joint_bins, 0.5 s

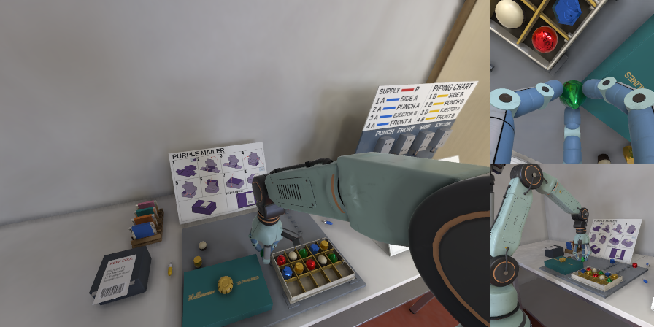R joints -20 10 107 -4 53 -95, 401 149 943, 0 0 -100, -46 89 0, 24, tips 0 -19 147, 18 10 146, -17 10 147. Torso joints 187. Base. Camera 68 210 1460, 86 0 -51, 0 -100 0

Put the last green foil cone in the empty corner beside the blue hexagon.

155 92 186 133 104 100 16 128 128 128 128 128 128 128 128 128 128 128 128 128
